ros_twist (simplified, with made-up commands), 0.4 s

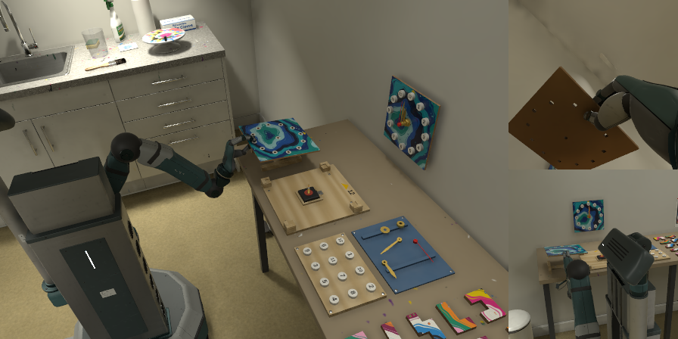R 76 -612 107, 0 -97 23, -1 23 97, 0, tips 16 39 122, 21 53 125, 5 53 125. Base. Camera -1060 -342 872, 77 -18 -61, -29 -95 -9

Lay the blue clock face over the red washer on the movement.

twist: {linear: {x: -0.018, y: -0.011, z: -0.001}, angular: {x: 0.01, y: -0.02, z: 0.00}}
gripper: {position: 0.000}
thumb: {thumb_x: 0.000, thumb_y: 0.000, thumb_z: 0.000}
index: {index_x: 0.000, index_y: 0.000, index_z: 0.000}
middle: {middle_x: 0.000, middle_y: 0.000, middle_z: 0.000}
cmd_vel: {linear: {x: -0.253, y: 0.000}, angular: {z: -0.010}}
